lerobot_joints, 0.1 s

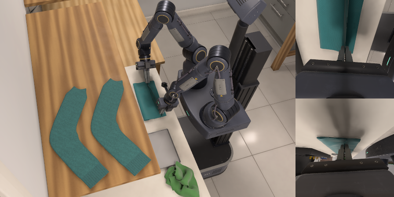R joints -12 33 -51 124 57 64 8, 343 -200 29, 9 71 -70, -99 0 -13, 2. L joints -65 35 -34 132 -4 15 -52, 331 29 28, 24 -10 -97, -97 0 -24, 2. Torso joints 463. Base. Camera 724 866 1466, -20 -54 -82, -95 30 3
{"right_j1.pos": -12.1, "right_j2.pos": 33.5, "right_j3.pos": -51.4, "right_j4.pos": 124.4, "right_j5.pos": 57.3, "right_j6.pos": 63.7, "right_j7.pos": 8.1, "right_grip.pos": 2, "left_j1.pos": -65.1, "left_j2.pos": 35.1, "left_j3.pos": -33.7, "left_j4.pos": 131.7, "left_j5.pos": -3.8, "left_j6.pos": 14.8, "left_j7.pos": -52.4, "left_grip.pos": 2, "t1.pos": 462.7, "forward.pos": 0.0, "left.pos": 0.0, "turn_left.pos": 0.0}

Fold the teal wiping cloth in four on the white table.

{"right_j1.pos": -11.6, "right_j2.pos": 33.5, "right_j3.pos": -51.2, "right_j4.pos": 125.4, "right_j5.pos": 57.8, "right_j6.pos": 62.7, "right_j7.pos": 6.5, "right_grip.pos": 0, "left_j1.pos": -65.5, "left_j2.pos": 36.2, "left_j3.pos": -33.6, "left_j4.pos": 132.9, "left_j5.pos": -3.7, "left_j6.pos": 12.5, "left_j7.pos": -51.8, "left_grip.pos": 0, "t1.pos": 462.7, "forward.pos": 0.0, "left.pos": 0.0, "turn_left.pos": 0.0}
